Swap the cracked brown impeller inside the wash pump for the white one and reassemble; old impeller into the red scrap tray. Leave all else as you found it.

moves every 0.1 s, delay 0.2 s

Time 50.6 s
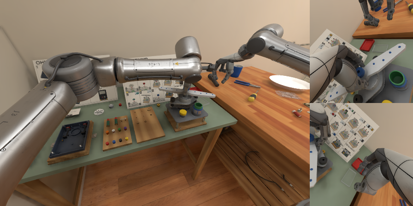C536 R585564392500600500454500589030t515528634i525574635m507574636r489544572e636539295 L538573377499600500459499409030t515472634i525426635m507426635r489456568e445531321

L499499500500549498500t500493498i499503499m500504499r500500499
L500499499500529498500t500498500i500501500m500501500r500500501
Lt500501500i500499500m500499500
hold
L498499499499500500500i500498500m500498500r500500501
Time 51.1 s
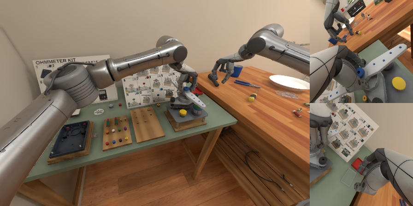C536 R585564392500600500454500589030t515528634i525574635m507574636r489544572e636539295 L538573377500600500406500467031t515473634i526426635m507426635r489456565e442538322

Lt500500499i500498500
L499495498t500503500i500496500m500496500
L500482498t499507500i500493500m500493500r500500502
L498471498500499500500t500497500i500503500m500503500r500500505
L493472496501495500500i500503500m500503500
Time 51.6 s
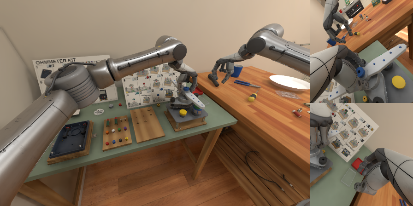C536 R585564392500600500454500589030t515528634i525574635m507574636r489544572e636539295 L538573377500600499405500470036t514475634i526423635m507423635r489456566e442538322

L487480494501487500500t500499500i500501500m500501500e485484498
L480489493500476500500t500499500i500501500m500501500e473483496
L476495491500467500500t500501500i500501500m500501500e471486496
L475500491500463500500t500495499i499503499m500503499r500500499e474488495
L477504491500463499500t500499500i500502500m500502500r500501500
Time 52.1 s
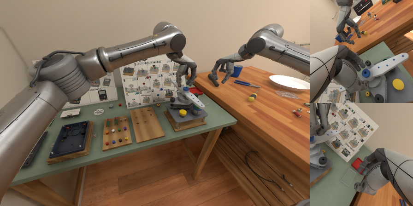C536 R585564392500600500454500589030t515528634i525574635m507574636r489544572e636539295 L535562376500600500409500458036t514474634i526422635m507422635r489456571e436529321

L480510492500464500500t500499500i500501500m500501500
L484515493500468500500t500496499i500502500m500502499r500500499
L490518496500479500500t500499500i500501500m500501500r500499500
L496517498500490500500t500498500m500501500
L499510499t499503501m500499501r500500501
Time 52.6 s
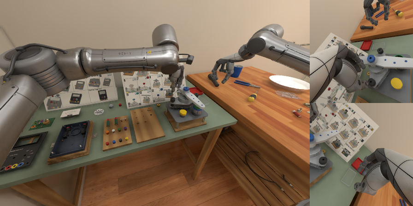C536 R585564392500600500454500589030t515528634i525574635m507574636r489544572e636539295 L523566372501600500456501410030t515472634i526426635m507426635r489457571e427525319

Lt499500500m500501500
L499500498t500501500m500501500
L499499498
hold
Lm500499500
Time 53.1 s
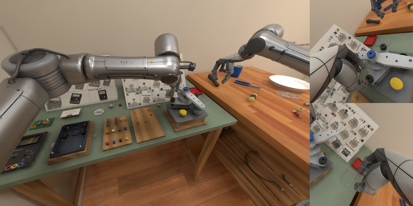C536 R585564392500600500454500589030t515528634i525574635m507574636r489544572e636539295 L522571372501600500465501406029t515471634i526426635m507427635r489456571e427527320

L498498498
hold
L498498498
hold
hold
L500508499
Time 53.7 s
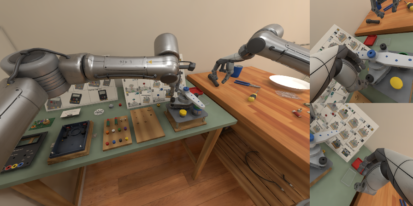C536 R585564392500600500454500589030t515528634i525574635m507574636r489544572e636539295 L522570372501600500465500407029t515472634i526426635m507426635r489456571e427527320

L500517499
L500521499e503511503
L499519499t500499500i500501500m500501500
L499514498500500500500t501496500i500504500m500505500
L499510498i500504500
L499504499t501496500i500504500m500505500
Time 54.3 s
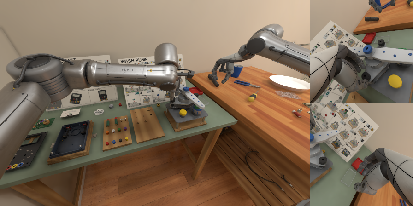C536 R585564392500600500454500589030t515528634i525574635m507574636r489544572e636539295 L522577372500600500465500406029t515472634i526426635m507426635r489456571e426531320

Lt500497500i500504500m500505500
Lt500497500i500504500m500505500
Lt500502500i500505500m500499500
Lt500499500i500501500m500502499
L499500498500497500500t501486496i499505498m500508497r500500498
L500500498500479500500t502476492i498511496m499513495r500500497
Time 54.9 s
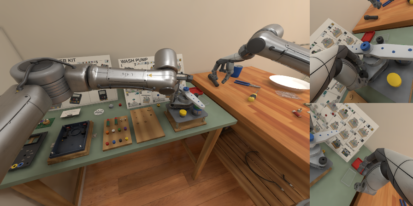C536 R585564392500600500454500589030t515528634i525574635m507574636r489544572e636539295 L522581372500600500465500406019t515468634i526433636m507432636r489456571e426533321

L500499498500459500500t502480493i498510496m499511495r500500497e536492502
L500499499500448500500t502478492i498511496m499513494r500500497
L500499499500446501500t502475491i497512496m499514494r500500497e555489498
L500499499500446501500t503471488i497514495m499515493r500500497e561475491
L500499499501449501500t502477491i498511496m500512495e562469486
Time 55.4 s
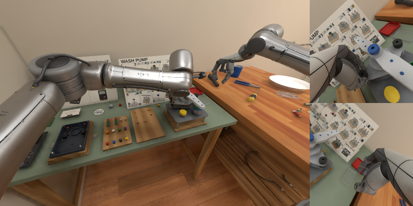C536 R585564392500600500454500589030t515528634i525574635m507574636r489544572e636539295 L522581372501600499520499402015t516465634i526435635m506434635r489456567e437530321

L499498498501466501500t500492498i500504499m501504499r500500501
L499498499501485501500t500501500i501500500m501499500r500500502
Li500499500
L499499499500503500500t500501500m500499500e503498499
L499499498500514500500i500499500m500499500
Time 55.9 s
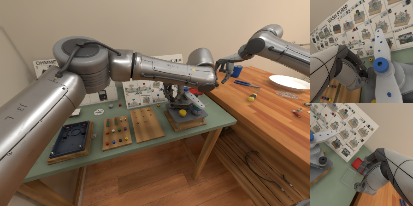C536 R585565393500600500454500589030t515528634i525574635m507574636r489544572e636539295 L522581372500600500571500430018t516467634i526434635m507433635r489456567e458521317

L499499498500526500500t500502500i500497500m500497500
L498499498500533500500t499503500i500496500m500496500
L496499500500532500500
L486499504500521500500i500497500r500500502
L479499509500509499500t500501500m500499500r500500503e475501501
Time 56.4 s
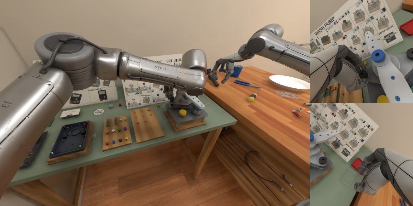C536 R585564392500600500454500589030t515528634i525574635m507574636r489544572e636539295 L522581372500600500542500409025t515470634i526430635m507429635r489456567e450520318

L492499507r500500503
L513498504
L526499506
L528499508
L522500493t502491499
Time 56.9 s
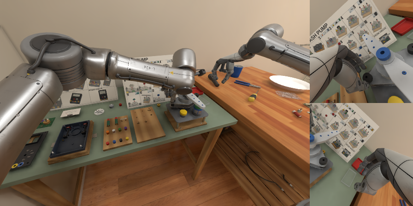C536 R585564393500600500454500589030t515528634i525574635m507574636r489544572e637539296 L521581375500600500529500404034t514478635i526428635m507427635r489456570e443520319

L512499474t501493499
L494498473t500499500i500499500e491493499
L478498484
L470499488i499503500
L471500488t500501500m499509497
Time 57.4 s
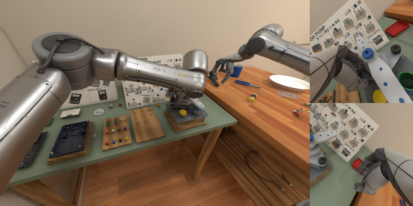C536 R584564392500600500454500589030t515528634i525574635m507574636r489544572e636539295 L526581370500600501529501404031t515471634i526426635m508420637r489456571e448520318

L478500505m499506498
L488499523i498509498m500501499
L505499523i500504499m500499501
L520500511i501500500r500500501
L526499508e532504500
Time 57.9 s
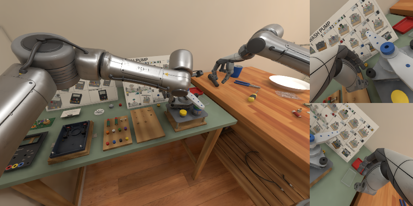C536 R585564392500600500454500589030t515528634i525574635m507574636r489544572e636539296 L517581374500600500529500404027t515472634i525428635m506428634r489456571e439520319

L526499508e532504499
L521499493t501492499i500499500e522500498
L512500474t501493499
L494498474t500499500
L478498484
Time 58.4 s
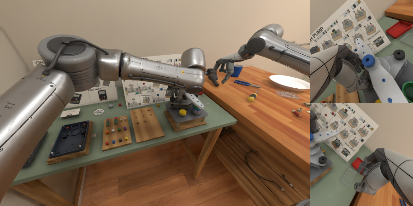C536 R585565393500600500454500589030t515528634i525574635m507574636r489544572e635539295 L528581374500600500529500404029t515472634i526427635m507427636r489456571e450521318

L470499488
L471500487m499508497
L478500505i498506499m500506497
L488499524i498509499m500501500e500505502
L505499524m500499501e516505502
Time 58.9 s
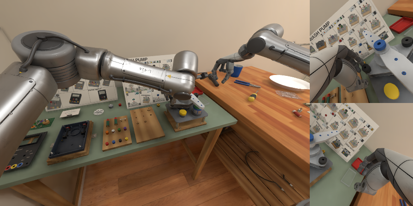C536 R585564392500600500454500589030t515528634i525574635m507574636r489544572e636539295 L518581367501600501529501404031t515472634i527421636m507427635r489456571e439519318

L520500511i500501500e526504501
L526499507i500499500
L526499508
L520500493t501492499
L512500474t501494499
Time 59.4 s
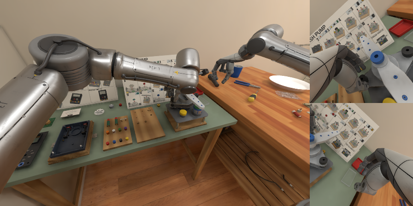C536 R585564393500600500454500589030t515528634i525574635m507574636r489544572e636539296 L524581377500600500529500404035t514478635i526427635m507427635r489456571e446520319

L494498473t500499500
L478497484
L470499488e473495500
L471500488m499509497
L477500505m499507498
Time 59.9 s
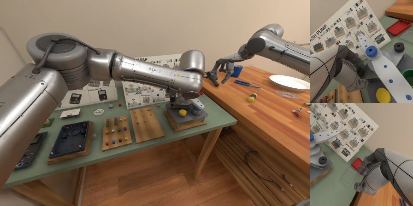C536 R584564392500600500454500589030t515528634i525574635m507574636r489544572e636539295 L523581369501600501529501404033t515472634i526425636m508420637r489456571e445520318

L487499523i498509499m500501500
L505499523
L520500511i500501500
L526499507i500499500m500499500
L524499509
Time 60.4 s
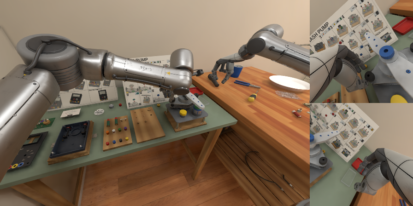C536 R585564393500600500454500589030t515528634i525574635m507574636r489544572e636539295 L519581375500600500530500404030t514474635i525428635m507428635r489456571e440520319

L509500501t501492499e512500499
L493499488t501493499
L486498482t500499500
L489498486
L494499493
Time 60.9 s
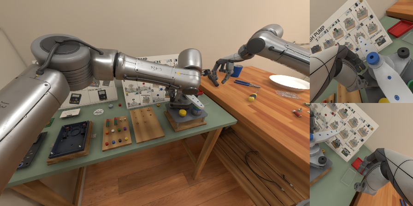C536 R584565392500600500454500589030t515528634i525574635m507574636r489544572e635539295 L524581374500600500529500404028t515471634i525427635m507427635r489456571e447520318

Lt500501500
hold
hold
hold
hold
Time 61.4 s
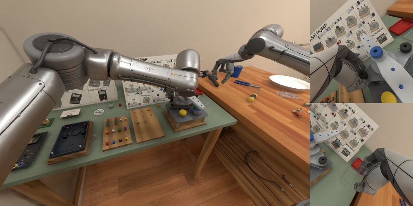C536 R585565392500600500454500589030t515528634i525574635m507574636r489544572e636539295 L522581372500600500530500404029t515472634i525427635m507427635r489456571e444520318

L499499498
hold
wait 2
L487499504
L478499509
L490499508
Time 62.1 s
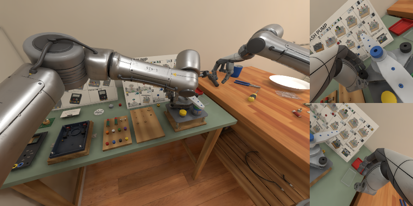C536 R585564392500600500454500589030t515528634i525574635m507574636r489544572e636539295 L522581372500600500529500404029t515472634i525427635m507427635r489456571e444520318

L513498504
L526499505
L528499507t501495499
L522499493t501492499e522500498
L512499474t501494499e508493497
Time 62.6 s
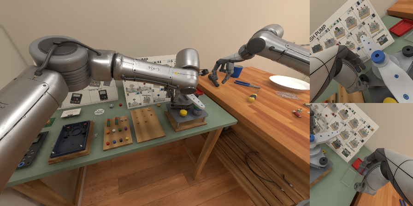C536 R585564393500600500454500589030t515528634i525574635m507574636r489544572e636539296 L524581376500600500529500404035t514478635i525427635m507427635r489456571e446521319

L494498473t500499500
L478498485
L470499488
L471500488t500501500m499510498
L477500504i499507499m499507498
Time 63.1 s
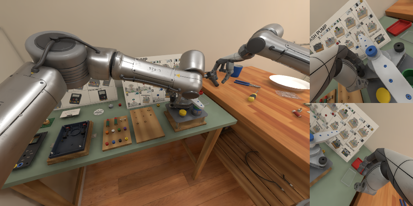C536 R584564392500600500454500589030t515528634i525574635m507574636r489544572e636539295 L525581370500600501529501404032t515471634i525426635m508419637r489456571e445519318

L487499523i499510498m500501499
L505499524m500499500
L521500512i499500500
L527499507i500498501m500499501e532503500
L526499507t501495500
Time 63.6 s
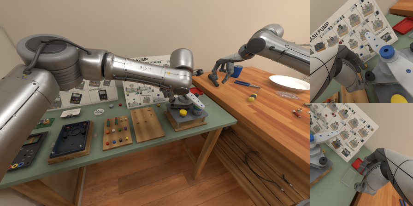C536 R585564393500600500454500589030t515528634i525574635m507574636r489544572e636539295 L518581375500600500530500404030t515474634i526429635m507428635r489456571e440520319

L520499492t501492499
L512500474
L494499474t500499500
L478498485i500503499
L469499488e473496500
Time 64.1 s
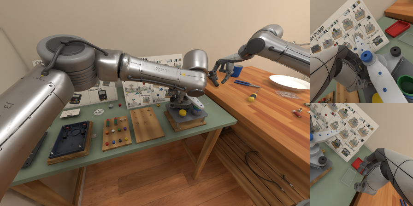C536 R585565392500600500454500589030t515528634i525574635m507574636r489544572e636539295 L528581371500600501530500404031t515471634i526422636m507425636r489456571e450521318

L470500487m499509498e474495499
L477500504m499507498
L488499523i498510499m500501499
L505499524i499504500m500499500
L520500512i499500500
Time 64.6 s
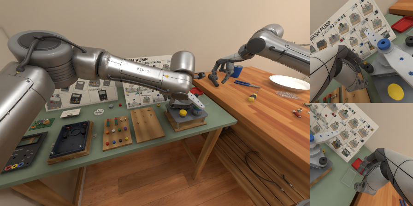C536 R585564392500600500454500589030t515528634i525574635m507574636r489544572e636539296 L517581370501600501529501404028t515472634i526426635m506428635r489456571e438519318

L526499507i500499500
L526499507
L521499493t501492499e522500498
L512499474
L494498473t500499500
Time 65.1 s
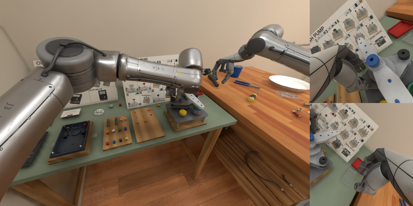C536 R585564393500600500454500589030t515528634i525574635m507574636r489544572e636539296 L526581377500600500529500404030t515474635i525427635m507427635r489456571e448522319

L478498484
L469500488t500501500
L470500488m498510498
L477500504m499507498
L488500523i498510499m500501500e499504501
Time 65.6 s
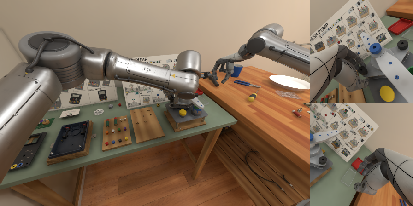C536 R584564392500600500454500589030t515528634i525574635m507574636r489544572e636539295 L520580368501600501529501404034t515472634i528419636m507425636r489456571e442519318

L505500524i499504499
L520500512i500500499
L526499507i500498500m500499500
L525499507
L520499492t501492499
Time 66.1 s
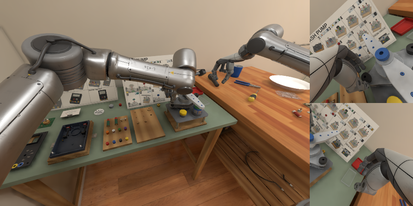C536 R585564393500600500454500589030t515528634i525574635m507574636r489544572e636539295 L521581375500600500529500404034t514478635i525428635m507427635r489456571e443520319

L512499474
L495498474t500499500
L478498485e480495500
L469500488t500501500i500503500e473495500
L472500486m499510498
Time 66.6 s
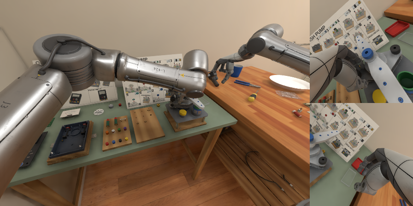C536 R584564392500600500454500589030t515528634i525574635m507574636r489544572e636539295 L526580370500600501529501404033t515471634i525425635m508419637r489456571e448520318

L490500498m500507498
L508499513499503501500i498510498m500501499
L513498515499518501500i499509498m500499500
L507498506500535500500i500507498m500498501e476507502
L498497500500545499500i501501500e460508501
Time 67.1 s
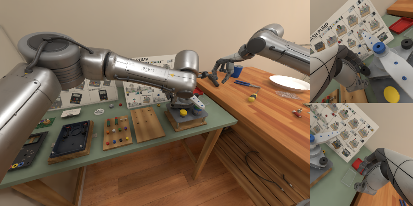C536 R585564392500600500454500589030t515528634i525574635m507574636r489544572e636539295 L522581371500600500526500403029t515472634i525426635m507428635r489456571e442519319

L495497499500544499500t500499500m500501500
L497497499501529499500t501495500i500502501m500505500
Lm500505500
Lt501495500i500504500m500505500
Lt501496500i500505500m500501500
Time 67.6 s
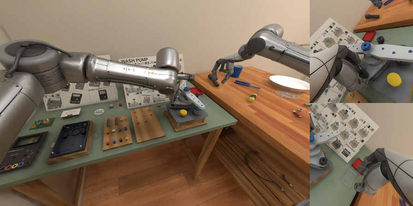C536 R585564392500600500454500589030t515528634i525574635m507574636r489544572e637539295 L522580372500600500465500406023t515469634i526430635m507430635r489456571e429523319

Lt501496500i500505500
Lt500499500i500501500m500502500
Lt501490497i499505498m500507497r500500498
L499500499500497500500t502480493i498510496m499512495r500500497
L499499499499479500500t502477491i498512495m499513494r500500497
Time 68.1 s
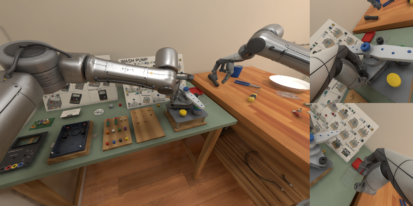C536 R585564392500600500454500589030t515528634i525574635m507574636r489544572e636539295 L522580372500600501465501406018t516466635i526433636m507431636r489456571e427523319

L499498499500459500500t502476491i498513495m499514494r500500497e536490500
L499497499500448500500t502477491r500500497
L499497499501446500500t502474490i497514495m500515494r500500497
L499496499501446501500t502474490r500499497e559498496
L499496499501450501500t502474489r500499497e558499493
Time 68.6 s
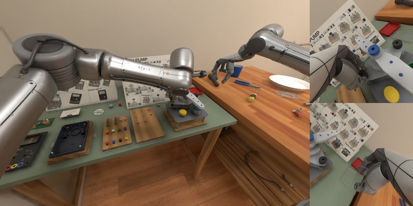C536 R585564392500600500454500589030t515528634i525574635m507574636r489544572e636539295 L522580372501600499521499402014t516464634i526435635m506433635r489456566e438520319

L499496498500467501500t502473489r500499497
L498497497500487501500t502473490r500499497
Lt502473490
Lt502473489r500499498
L499498499t502473490i498512496r500499499
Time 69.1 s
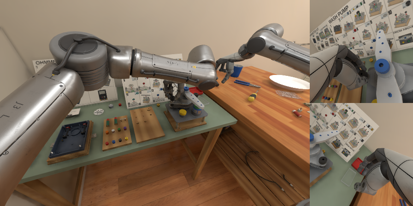C536 R584564392500600500454500589030t515528634i525574635m507574636r489544572e636539295 L522579372500600500571500430014t516465634i526435635m507433636r489455561e458519317

L499495499t502474490m499514494
L497491497t502474490e503489496
L490486493500504500500t502475490m499513494e491480495
R497499498500501499500 L480483487500509500500t502475490e474477496
R486501494500506499500 L467487479500516500500t502475491
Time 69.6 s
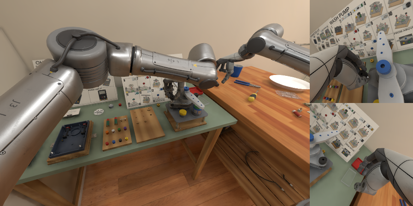C536 R585564392500600500454500589030t515528634i525574635m507574636r489544572e636539295 L521577372500600500571500429014t516465634i526435635m507433636r489454560e458517316

R471504490500514500500 L456495472500521500500t502476491
R458507485500525500500 L452507470499526500500t502476491
R451509482500533500500 L457520472499528500500t502476491
R452509483500534500500 L471535480499527500500t502476491e445528502
R458508486500530500500 L485546489499524500500t502476491
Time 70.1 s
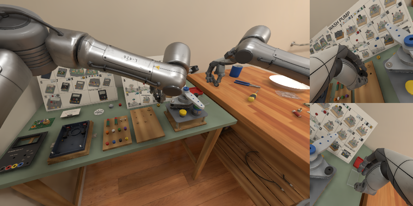C536 R575566389500600499472501596030t515528634i525574635m507574636r489544572e635540298 L505574362500600501547501412014t516464634i526435635m506433635r489454560e432509314

R467506489500521499500 L495547496499519500500t502476491
R475504491500513499500 L499540498499513500500t501476491
R486501493500506499500 L500529498499507499500t501476491
R495499496500502500500 L500521498t501476491
R499499498 L499511498t501476491
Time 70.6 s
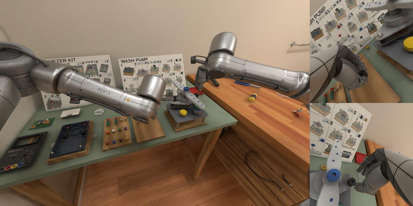C536 R555570382500600500518500598030t515528634i525574635m507574636r489544572e625544311 L498596356499600500510500401014t516464634i526435635m506433635r489454560e414523316

L499504499t501476491
Lt501476491
Lt501476491
Lt501476491
Lt501476491
L500499499t501476491
Lt501476491
L500499499t501476491
Lt501476491
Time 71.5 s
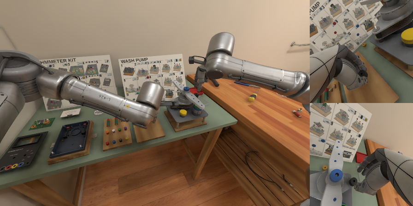C536 R555570382500600500519500598030t515528634i525574635m507574636r489544572e624544312 L498600356500600500509500400014t516464634i526435635m506433635r489454560e413528317

Lt501476491
Lt501476491
R499504499 L499503499t502469487i497515494m500516492
R499512499 L499511500t502468486i497516494m500517492e502506502
R498519499 L500516500t502467486
R498520499 L500514499t502467486
R499517499t501505500i500497500m500496500 L499508499t501483494i498508497m499509496
R499511498t501506500i500495500m500495500 Lt500499500i500499500m499500500
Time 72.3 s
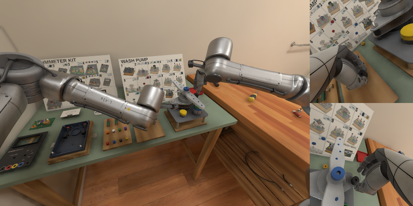C536 R555575382500600500519500598030t515528634i525574635m507574636r489544572e625546312 L498604357500600500509500400014t516464634i526436635m508433635r489454560e414530318

R499506498t501506500m500494500 L499500499t500501500
Rt501505500i500495500m500494500 Li500499500m500499500
R499500499t500500499i500495500m500494500 Li500499500
Ri500495500m500500499 Lt500500499m500499500
Rt501508498i500497499m500496498r500500499 L499494499t499504500i500495500m500495500
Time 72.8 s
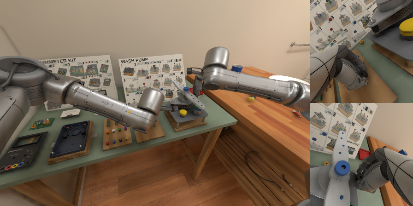C536 R555581382500600500519500598019t516533635i525569635m507568636r489544572e625549311 L498607357500600500509500400018t516467634i527434635m507432636r489454560e414532318

Rt502523494i499492497m500490496r500500497 L499482498t499506500i499494500m500494500r500502505
R499499498500489500500t503528491i498490496m499487495 L499468498m500496499r500503507
R499499499500468500500t503528490i498489496m499487494r500500497 L499457499t500502500m499499500r500503507e500473493
R500499499500452500500t503530488i498487495m499485493r500500497 L500451499i500499500m499501500r500501506e500469491
R500499499500447500500t504533485i498486494m500484492r500500497 L499449500e499468489
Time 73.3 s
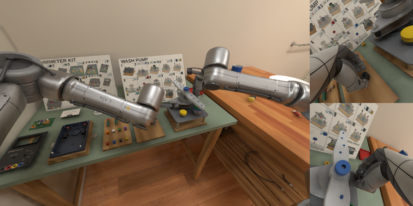C536 R555581382500600500514500599014t516535634i526565635m506566636r489544569e626549310 L498600357500600500509500400029t515472634i526428635m508426635r489456565e414528317

R500499500500446501500t504534485i497485494m500483492r500500497 L495452502
R500499500500446501500t504533485r500501497 L490457507r500500501
R499498500501457502500t501518494i498493497m500491496r500500499 L485467511
R499498500501477501500t500499500i501500500m500499500r500500502 L481478514
R499499500m500501500 L484488511
